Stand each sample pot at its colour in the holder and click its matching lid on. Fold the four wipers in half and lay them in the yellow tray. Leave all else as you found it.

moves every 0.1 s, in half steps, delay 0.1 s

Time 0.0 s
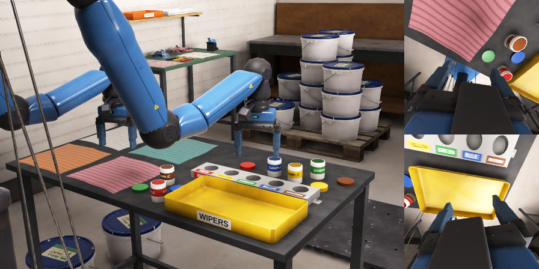C517 R534618577500600500595500469094e471583534 L430624624500600500595500470094e370581573

hold
B501499499
B505497496
B510495492
B514493487
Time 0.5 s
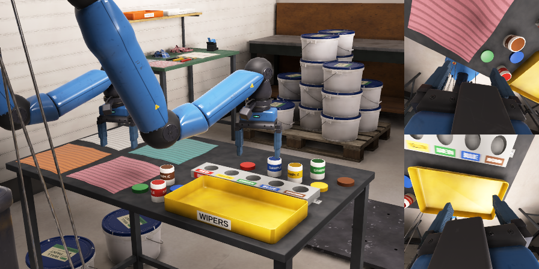C517 R534618577500600500595500469094e472583534 L431624624500600500595500469094e371581574

B518490483
B523487480
B527485478
B529484475
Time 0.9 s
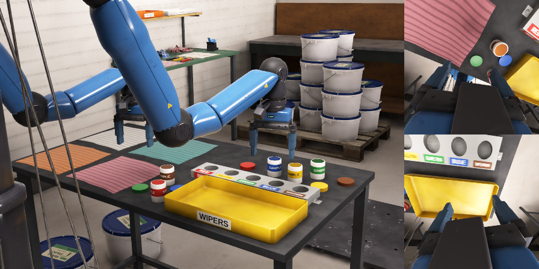C517 R546618575500600500593500464094e479583536 L445624629500600500593500464094e381581580

B531482472
B533481470
B534481470
B534480469
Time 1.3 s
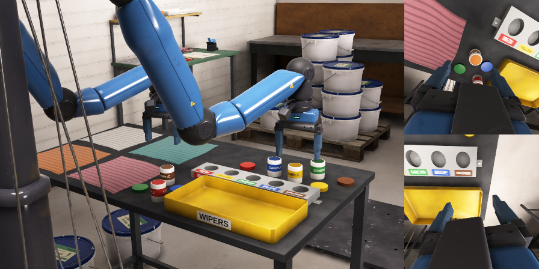C517 R563618572500600500590500456094e493583538 L468624634500600500590500456094e399581591

R500500500 B534480469
B533481470
B532482472
B530483474
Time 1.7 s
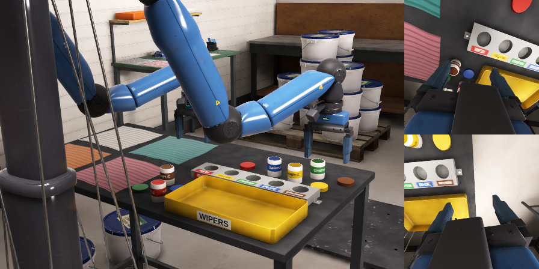C517 R581618566500600500585500447094e508583539 L492624637500600500585500447094e419581601

B527485476
B524487478
B521488482
B516491486
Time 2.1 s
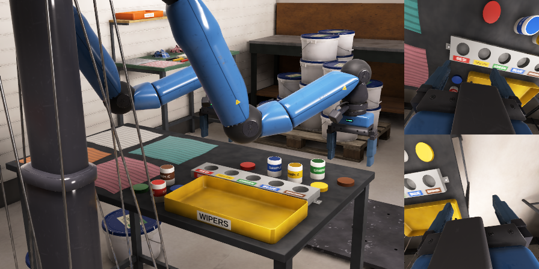C517 R595619561500600500581500441094e520583539 L511624638500600500581500441094e436581607

B512494489
B507496493
hold
hold
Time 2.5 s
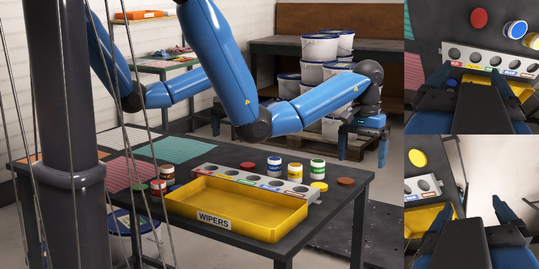C517 R600619558500600500579500439094e526583539 L518624638500600500579500439094e445581610

hold
L498498500
hold
hold
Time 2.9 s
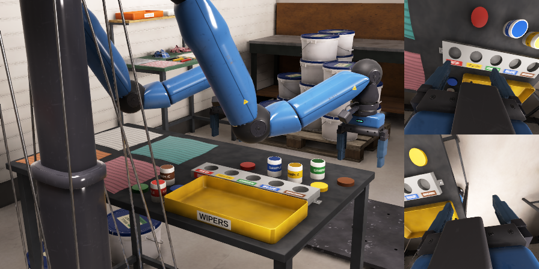C517 R599618558500600500579500439094e526583539 L517624637500600500579500439094e444581610

R499502504 L488500507
R494500509 L472500516
R490500516 L455498526
R487502521500500500497 L438498536
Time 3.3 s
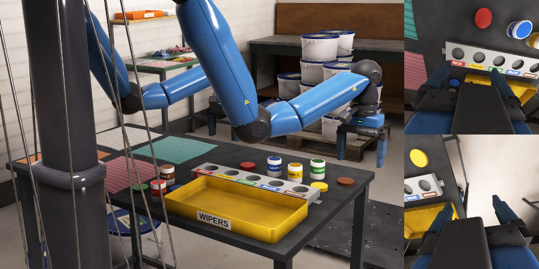C517 R599619560500600500579500439094e526583539 L514624640500600500579500439094e442582610

R485504529 L424500543
R483506537500500500494 L418502550
R479508542 L413502553
R476508548500500500497 L414500551
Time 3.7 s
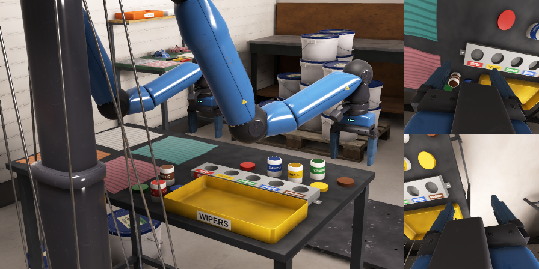C517 R595620567500600500579500439088e524584541 L497624650500600500579500439094e432585610

R475508552 L414500551
R473508551500500500497 L412500551
R473510551 L412500551
R473510553 L413500553
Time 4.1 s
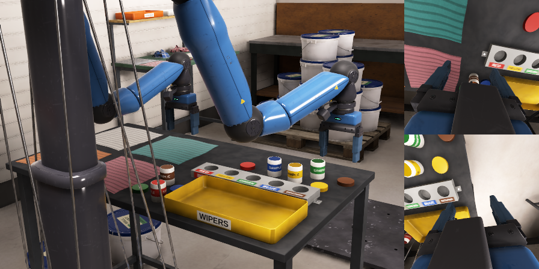C517 R590622578500600499579500439083e521584544 L477624661500600500579499439094e422588609

R475508554 L413502553
R475508554502500500495 L413500553
R475508554 L414500551
R475510552 L414500551
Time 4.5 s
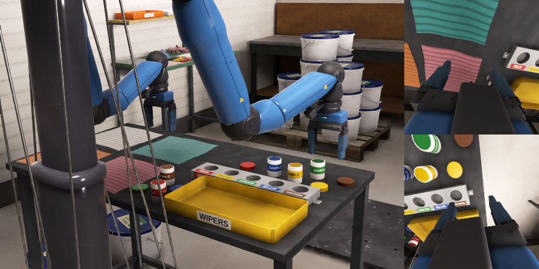C517 R584624590500600500579500439078e519584547 L458624673501600500579499439094e416589609

R475510552 L413500553
R473508553500500500495 L413500553
R473508553 L413500553
R475510552 L413500553
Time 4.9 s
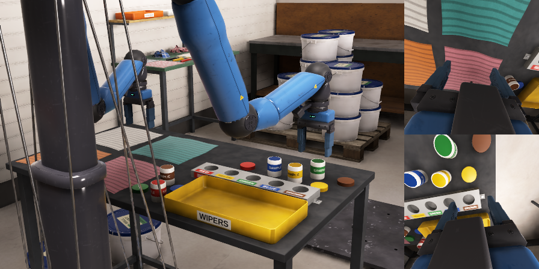C517 R578626602500600499579500439073e518584551 L439624684501600500579499439094e412589612

R477512552 L413500555
R477516552502498500496 L413500555
R480522547 L413500553
R484526541 L413500553
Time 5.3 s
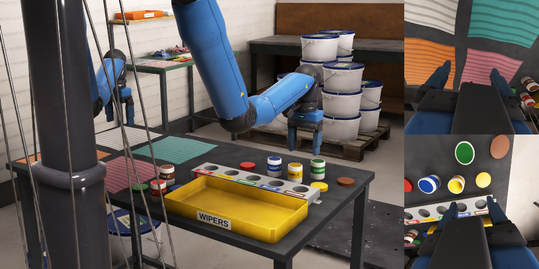C517 R574629612500600500580500440069e518582556 L422624694501600500579499439094e409587619

R488528534 L413498553
R491528529 L416498552
R495522521 L423498547
R496516517500500500497 L435498540
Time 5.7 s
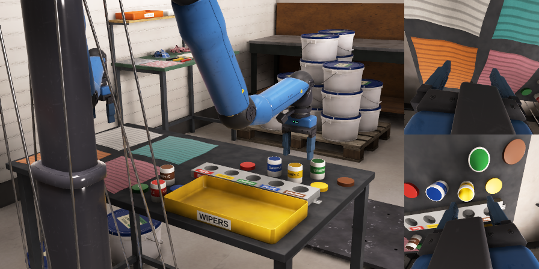C517 R571636621500600500580500440069e518581560 L400625707500600500579499439094e404584628

R497512512 L452500529
R499508506 L467500519
L484498508
R500500500
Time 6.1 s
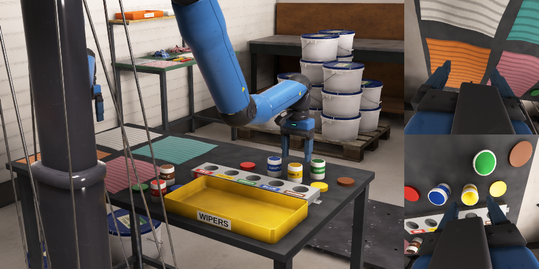C517 R570638623500600500580500440066e519580562 L391625713500600500579500439094e400581635

L500498500
hold
hold
hold
R500506502
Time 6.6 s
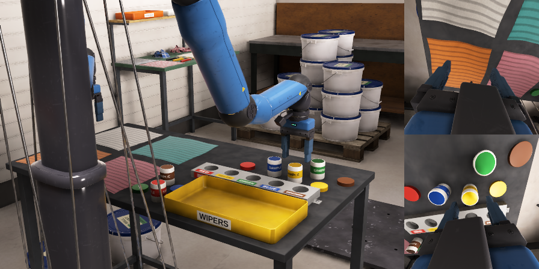C517 R570638623500600500580500440066e519580562 L391625713500600500579500439094e400581635

R499514504
R499522506
R499530506
R499534504
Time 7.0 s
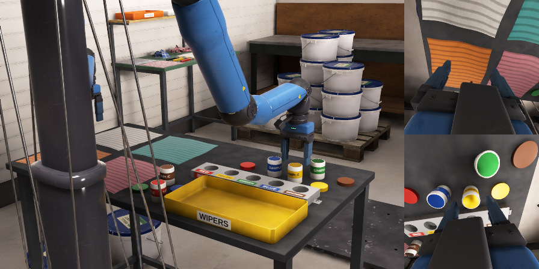C517 R570642624499600500580500440066e519580563 L391625713500600500579500439094e400581635

R498532501
R498526500
R500518498
R500508498
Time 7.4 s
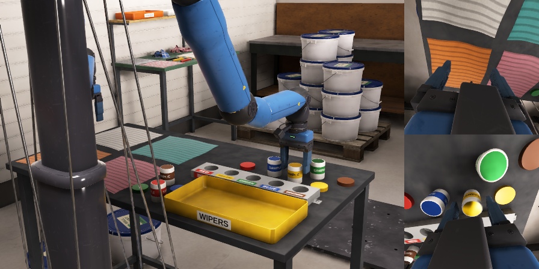C517 R570649624499600500580500440066e519579564 L391625713500600500579500439094e400581635

R500502500
hold
R500500500500500498460
R500498500500500498460
R498498500500500500460
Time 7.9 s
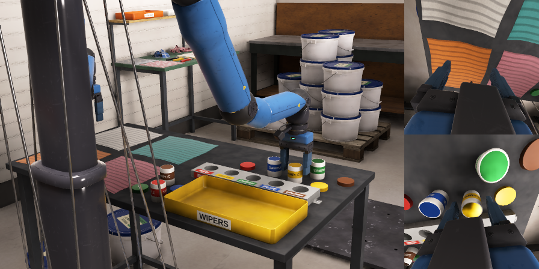C517 R570650624500600500580500440066e519579564 L391625713500600500579500439094e400581635

hold
R500500500500500500460
R500500500500500500460
R500500500500500500490
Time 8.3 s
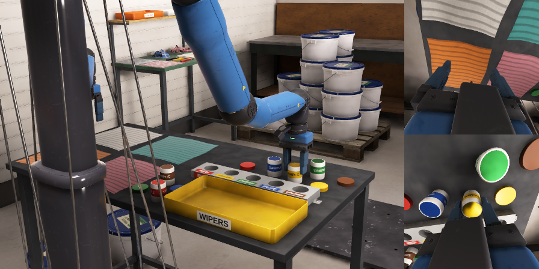C517 R570650624500600500580500440045e519579563 L391625713500600500579500439094e400581635

R500500500500500500490
R500500500500500500490
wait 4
R500490500
R500478500
R500460500
R496444499
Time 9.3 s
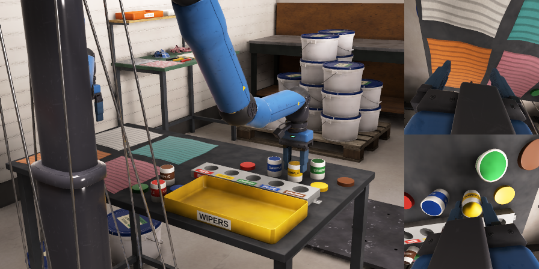C517 R570647624500600500580500440045e519579563 L391625713500600500579500439094e400581635

R481440502
R464444506
R445464507
R432486508
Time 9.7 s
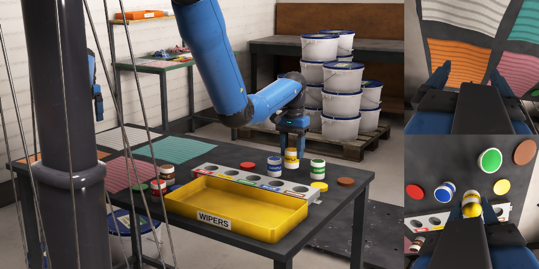C517 R566635625500600500580500440045e516581562 L391625713500600500579500439094e400581635

R428496509
R425498511
R425500511
R427500511
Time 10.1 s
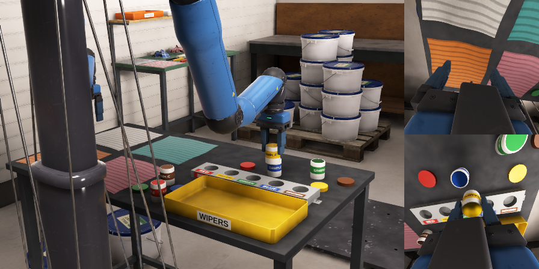C517 R550633627500600500580499440045e509584559 L391625713500600500579500439094e400581635

R426500509
R426498509
R426498509
R429502512
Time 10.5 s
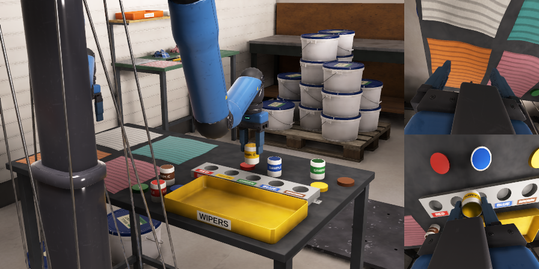C517 R534633629500600500580499440045e503586557 L391625713500600500579500439094e400581635

R440514508
R455526506
R475528502
R492520500
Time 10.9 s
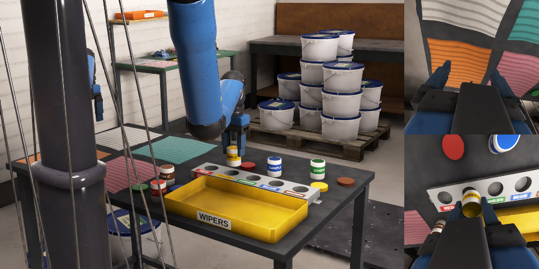C517 R520637631500600500580499440045e498587555 L390625713500600500579500439094e400581635

R500510500
hold
hold
hold
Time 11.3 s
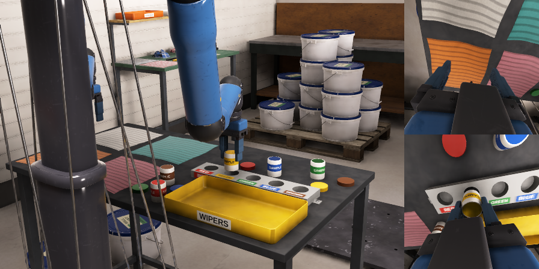C517 R519640632500600500580500440045e498587555 L391625713500600500579500439094e400581635

R500504500
R502510500
R502514500
R500516500
R500516500
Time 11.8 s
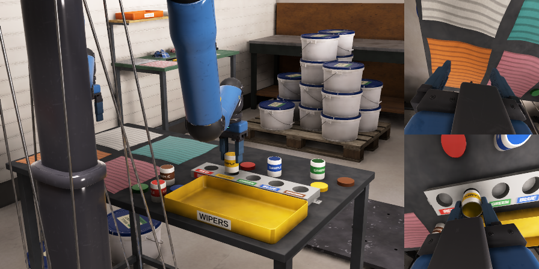C517 R520642632500600500580500440045e498587555 L391625713500600500579500439094e400581635

R500518500
R500516500
R500516500
R500514498
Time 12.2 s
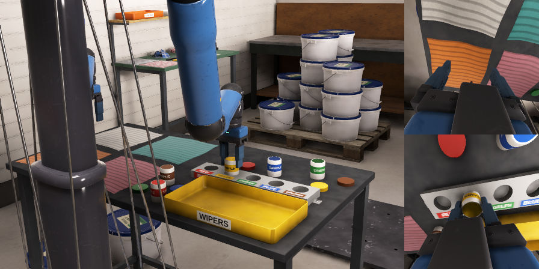C517 R520646632500600500580500440045e498587555 L391625713500600500579500439094e400581635

R500512500
hold
hold
hold
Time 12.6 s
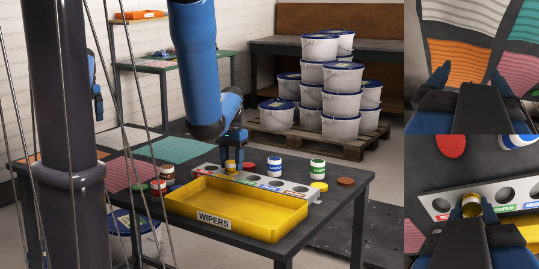C517 R520648632500600500580500440045e498587555 L391624713500600500579500439094e400581635

R499504498500500500519
hold
hold
hold
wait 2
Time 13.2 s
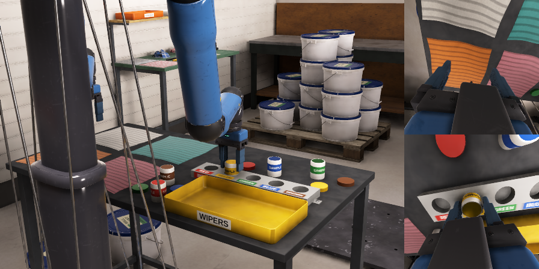C517 R520648632500600500580500440050e498587555 L390625713500600500579500439094e400581635

hold
hold
hold
R500488500
R500476500
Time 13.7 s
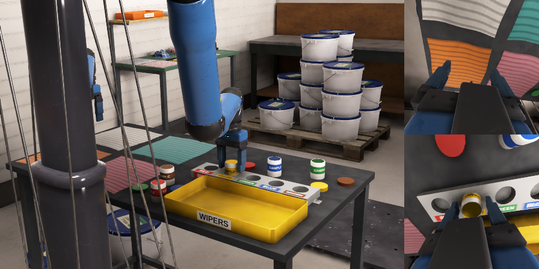C517 R520648632500600500580500440064e498587555 L390625713500600500579500439094e400581635

R500460500
R506448501
R525448506
R547458511
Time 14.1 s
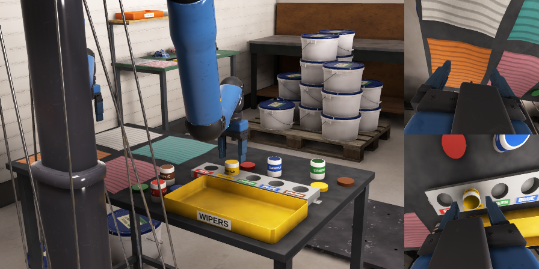C517 R521639632500600500580500440064e498587555 L390625713500600500579500439094e400581635

R562476515
R570492517
R574500518
R576500518
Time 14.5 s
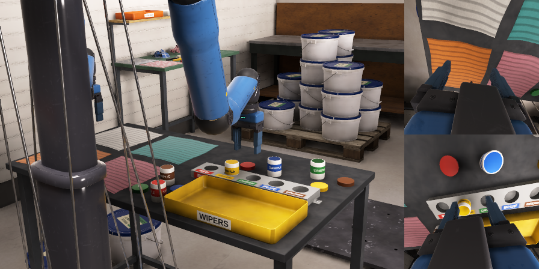C517 R535635635500600500580500440064e504584561 L391625713500600500579500439094e400581635

R574498516
R572502515
R561520513
R547540511
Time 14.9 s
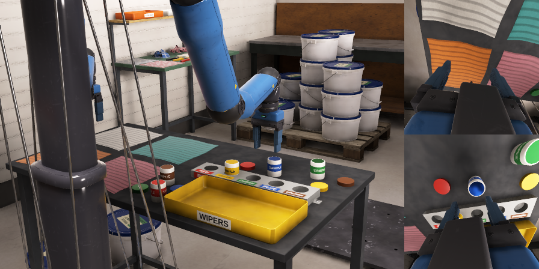C517 R551636639500600500580500440064e512579568 L391625713500600500579500439094e400581635

R527554507
R508556502
R498544500
R498528500
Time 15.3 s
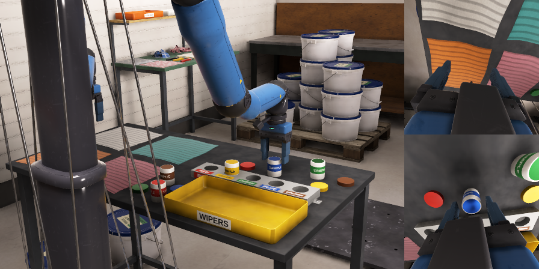C517 R556647640500600500580500440064e516576572 L391625713500600500579500439094e400581635

R498512500
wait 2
R500500498500500500460
R500500498500500500460
R500500500500500500460
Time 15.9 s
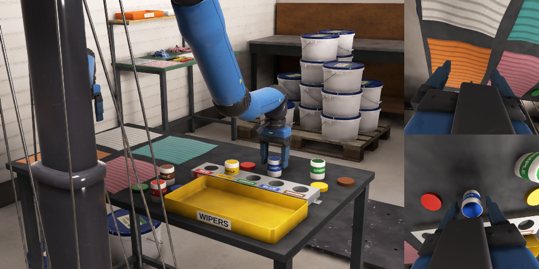C517 R556650640500600500580500440064e516576572 L391625713500600500579500439094e400581635

hold
R500498500500500500460
R500498500500500500460
R500498500500500500490
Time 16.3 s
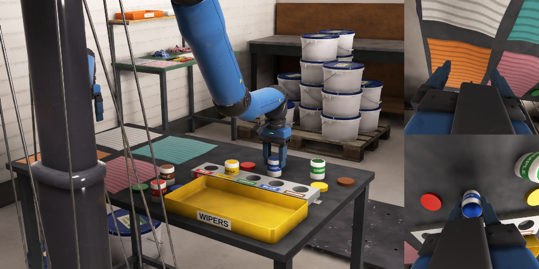C517 R556650640500600500580500440045e516576572 L391625713500600500579500439094e400581635

R500498500500500500490
R500498500500500500490
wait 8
R499488498
R499476498
R500462500
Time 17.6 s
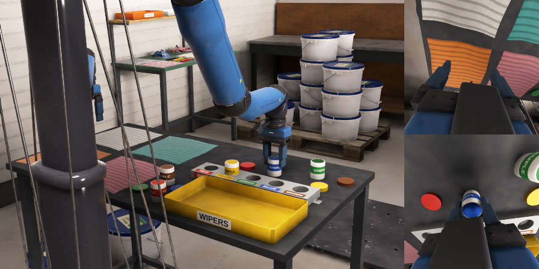C517 R556649640500600500580500440045e516576572 L391625713500600500579500439094e400581635

R499448498
R498442483
R496448464
R495468445
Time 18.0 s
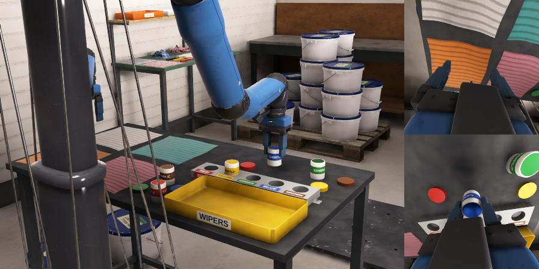C517 R556640640500600500580500440045e515578570 L391625713500600500579500439094e400581635

R492488432
R491498426
R491500426
R493502426
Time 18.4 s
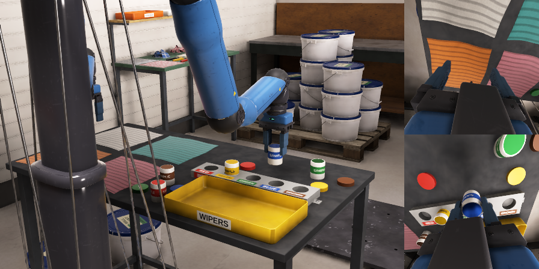C517 R554634625500600500580500440045e510584558 L391625713500600500579500439094e400581635

R493504428
R494514441
R494526457
R497526477
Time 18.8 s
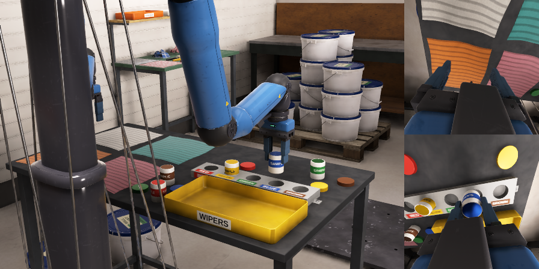C517 R552636610500600500580500440045e504588547 L391625713500600500579500439094e400581635

R498520491
R500510498
R500502500
hold
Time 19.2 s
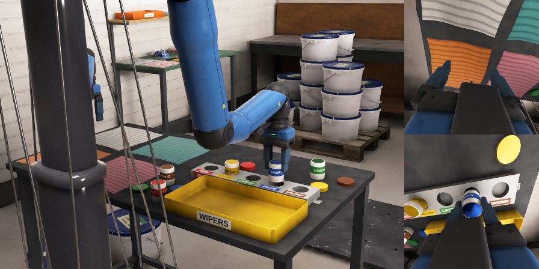C517 R552640607500600500580500440045e503589544 L391625713500600500579500439094e400581635

hold
R500506500
R500512500
R500516500
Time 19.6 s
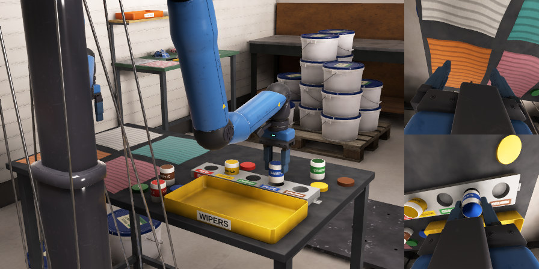C517 R552641607500600500580500440045e503589544 L391625713500600500579500439094e400581635

R500518500
R498518500
R499518498
R500516498
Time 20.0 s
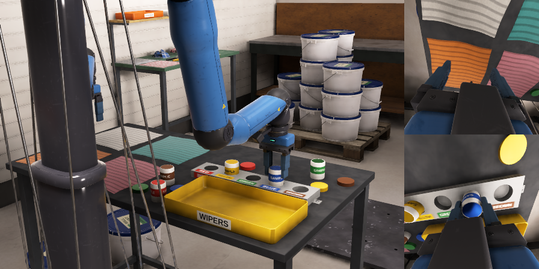C517 R552646607500600500580500440045e503589544 L391625713500600500579500439094e400581635

R500514500
hold
hold
hold
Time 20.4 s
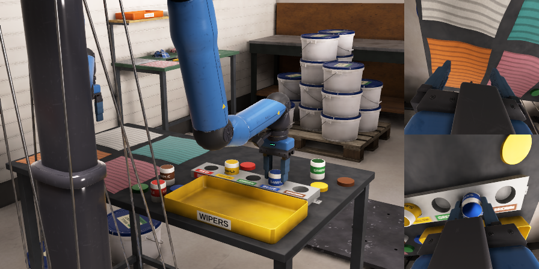C517 R552648607500600500580500440045e503589544 L391625713500600500579500439094e400581635

R500500500500500500519
hold
hold
hold
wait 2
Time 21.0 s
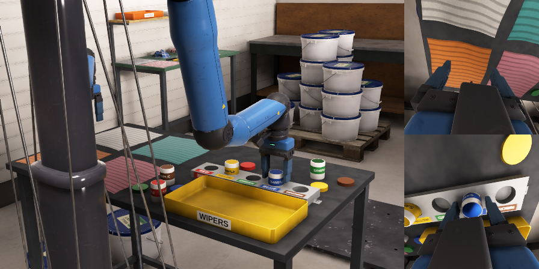C517 R552648607500600500580500440064e503589544 L391625713500600500579500439094e400581635

hold
hold
R500490500
R500478500
R500462500
